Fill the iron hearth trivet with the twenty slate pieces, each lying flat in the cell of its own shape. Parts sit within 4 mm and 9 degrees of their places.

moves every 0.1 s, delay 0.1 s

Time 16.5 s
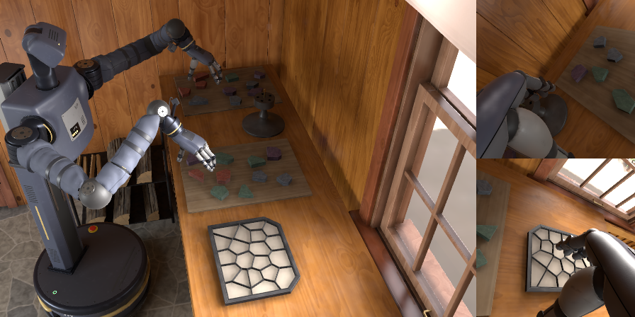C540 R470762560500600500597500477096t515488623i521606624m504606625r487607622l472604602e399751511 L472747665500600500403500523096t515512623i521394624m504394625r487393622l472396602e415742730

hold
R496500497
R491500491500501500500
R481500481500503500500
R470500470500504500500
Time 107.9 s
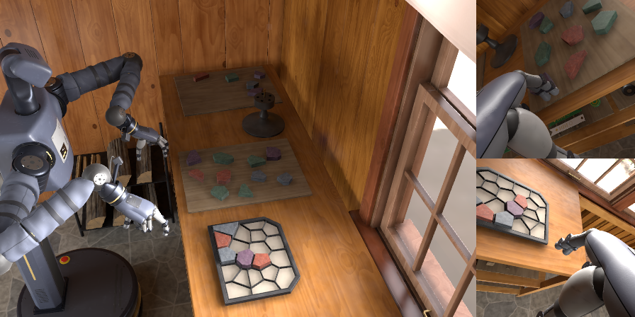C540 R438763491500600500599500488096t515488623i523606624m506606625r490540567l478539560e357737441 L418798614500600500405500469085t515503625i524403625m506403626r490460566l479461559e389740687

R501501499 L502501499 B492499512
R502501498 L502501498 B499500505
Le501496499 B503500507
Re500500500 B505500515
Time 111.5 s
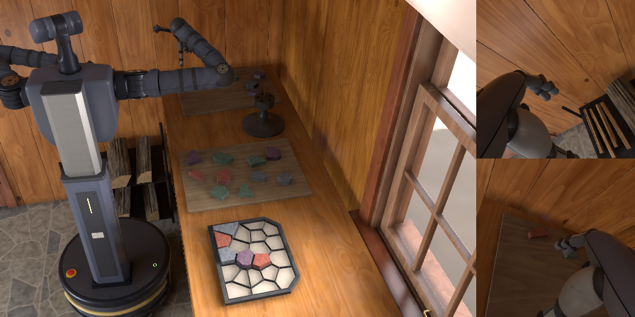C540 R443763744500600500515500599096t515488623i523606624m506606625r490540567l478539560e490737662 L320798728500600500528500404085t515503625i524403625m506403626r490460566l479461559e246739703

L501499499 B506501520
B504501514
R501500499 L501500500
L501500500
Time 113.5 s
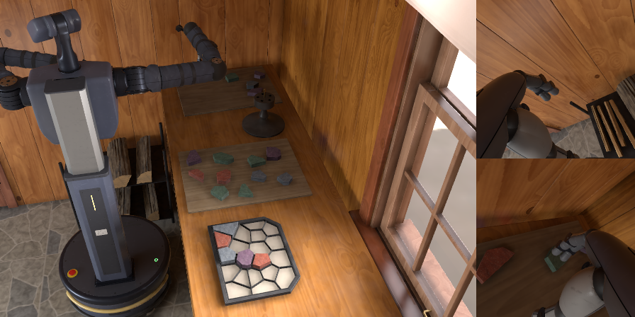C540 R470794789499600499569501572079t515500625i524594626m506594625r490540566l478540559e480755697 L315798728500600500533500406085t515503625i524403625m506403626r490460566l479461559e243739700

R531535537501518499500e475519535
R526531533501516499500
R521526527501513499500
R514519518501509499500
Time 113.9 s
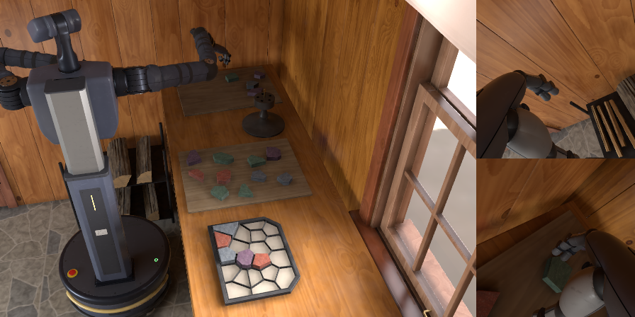C540 R483809804499600499585501553079t515500625i524594626m506594625r490540566l478540559e468762711 L315798728500600500533500406085t515503625i524403625m506403626r490460566l479461559e243739700

R509511510501505499500
R505505505
hold
hold
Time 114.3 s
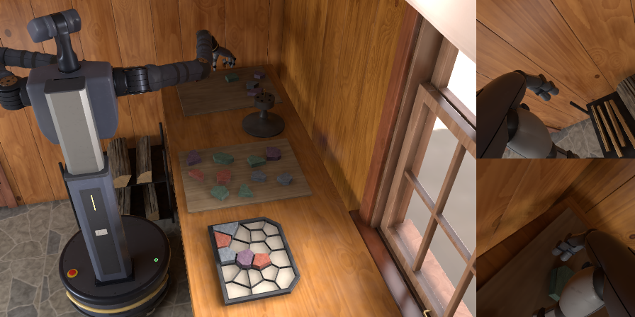C540 R487813808500600500588500547079t515500625i524594626m506594625r490540566l478540559e465763715 L315798728500600500533500406085t515503625i524403625m506403626r490460566l479461559e243739700

R499499500500501500500
hold
hold
R505498496t500502500i500497500m500497500
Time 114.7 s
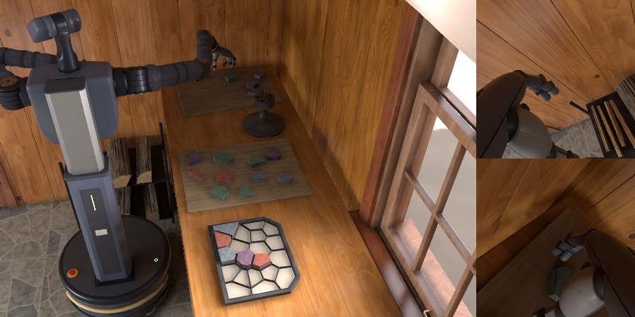C540 R487813808500600500589500546079t515500625i524594626m506594625r490540566l478540559e465763715 L315798728500600500533500406085t515503625i524403625m506403626r490460566l479461559e243739700

R512497491500501500500t500507501m500496500r500500499
R520498485500503500500t500501500i500498500m500498500r500501500
R525500481500504500500t500508500i500496500m500495500r500500499
R521501484500503500500t501519499i499490500m500490499r500500497l501500498
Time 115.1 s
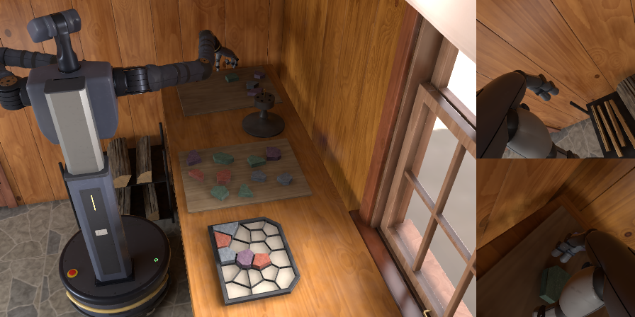C540 R493813803500600500590500544073t515504625i523591626m506591625r490540566l478540559e469762710 L315798728500600500533500406085t515503625i524403625m506403626r490460566l479461559e243739700

R512501490500502500500t500500499i500499500m500499500r499500500l501500500
R505501496t499491499i500505500m500505500r500500501
Rr500500502
Rt500494500
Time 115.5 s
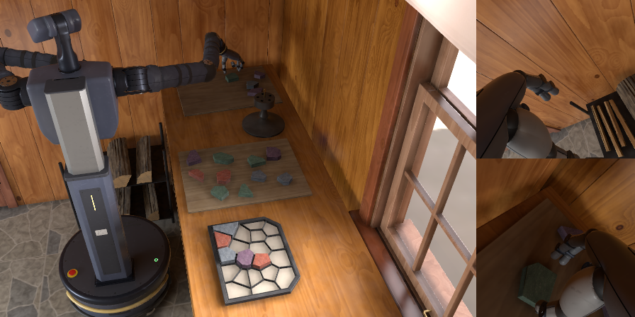C540 R498813800500600500591500541069t515506624i523590626m506589625r490540565l479539559e471762708 L315798728500600500533500406085t515503625i524403625m506403626r490460566l479461559e243739700

hold
R500501499t500506500i500497500m500496500
R500506499t500505500m500495500
R501512499t500504500i500496500m500495500
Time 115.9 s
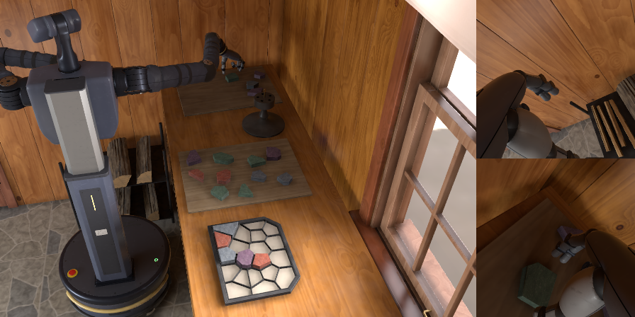C540 R498814799500600500591500541067t515507624i523589626m506588625r490540566l479539559e471762708 L315798728500600500533500406085t515503625i524403625m506403626r490460566l479461559e243739700

R501516500t500504500i500497500m500495500
R500516500t500504500i500496500m500495500
R499512500t500504500m500495500
R500508500t500504500i501496500m500495500
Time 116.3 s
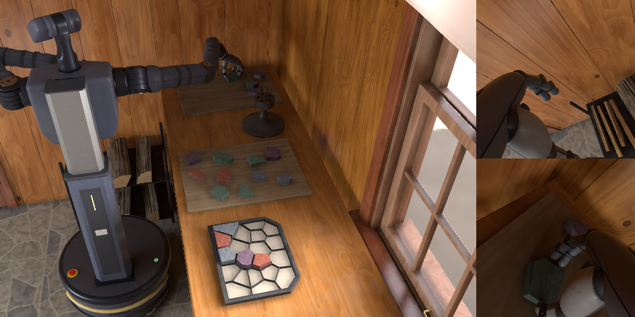C540 R498821799500600500591500541058t515510624i523585626m506582625r490540566l479539559e470765708 L315798728500600500533500406085t515503625i524403625m506403626r490460566l479461559e243739700

R500504500t500499500i501496500m501500500
Ri500496500
Ri500495500
Rt500504500i500499500m499498500
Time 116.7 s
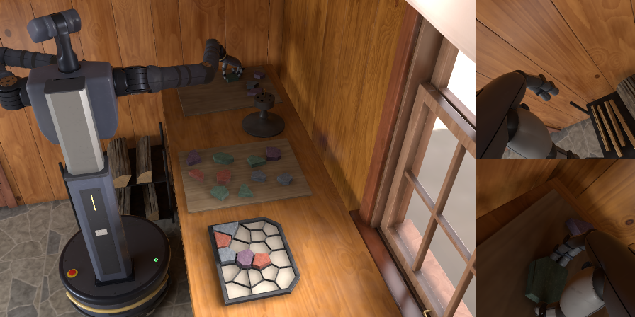C540 R498822799500600500591500541058t515509624i524581626m507582625r490540566l479539559e470765708 L315798728500600500533500406085t515503625i524403625m506403626r490460566l479461559e243739700

Rt501510499i500498499m499496499r500500498l500500499
Rt501515499i499496499m499494499r500500497l500500497
R500498500i499495500m500494499r500500497
R500490500t500514499i499493500m500492499r500500497l501500498
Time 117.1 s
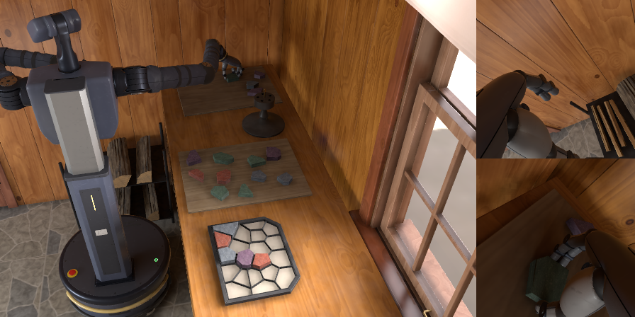C540 R498822799500600500591500541055t515512624i524581625m506581625r490540563l479540557e470765708 L315798728500600500533500406085t515503625i524403625m506403626r490460566l479461559e243739700

R500481498r500500497l501501498
R501476491501498500500r500500497l501501498
R502478482501496500500r500500497l500500498
R505484465500493500500r500501497l500500498e529477460
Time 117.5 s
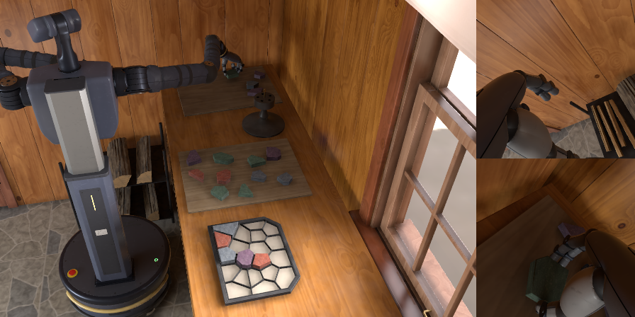C540 R498813796501600501590499544054t515512624i524581626m506580625r490540560l479540554e475761703 L315798728500600500533500406085t515503625i524403625m506403626r490460566l479461559e243739700

R507491450500489500500
R508495439500487500500r500501498l500501498
R505495436500486501500
R492495438499486501500
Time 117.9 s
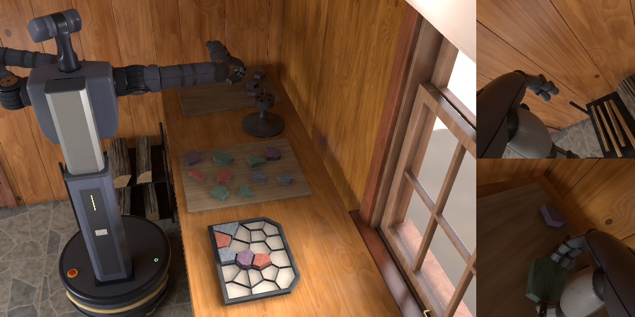C540 R501810772501600501580499560054t515511624i524581626m506580625r490541557l479541552e487742678 L315798728500600500533500406085t515503625i524403625m506403626r490460566l479461559e243739700

R479496440499486501500r499501499l500501499e503448450
R472497441499487501500e496452456
R471497441500487501500e491457457
R474498440500486500500r500502499
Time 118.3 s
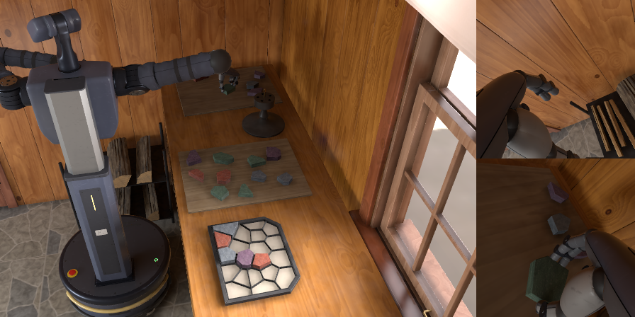C540 R491809746501600501567499575054t515512624i524581626m506580625r490542556l478542551e486721658 L315798728500600500533500406085t515503625i524403625m506403626r490460566l479461559e243739700

R478498438500486501500
R484498437499486501500
R489498436499486500500
R497498436499486500500
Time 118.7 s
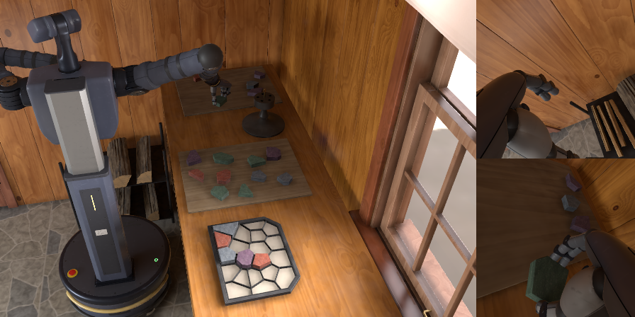C540 R483808719501600501550499587054t515511624i524581626m506580625r490543556l478542551e478707637 L315798728500600500533500406085t515503625i524403625m506403626r490460566l479461559e243739700

R503499439500487501500
R506499457500491501500
R506500477499495500500
R506500488499497500500
